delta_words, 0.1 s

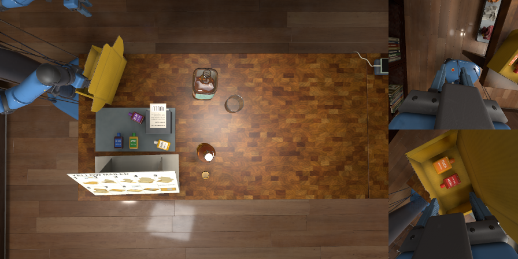R -466 1042 246, 20 97 17, 83 -7 -56, 76. L -475 1054 565, 20 98 -1, -2 -1 -100, 35. Base. Camera 1175, 1 100 2, 100 -1 0

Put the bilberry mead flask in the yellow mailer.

R left 30 up 8 near 57 tipaway 1 cw 22 tipleft 1 close 13 L left 1 up 1 near 1 tipaway 0 B500500500
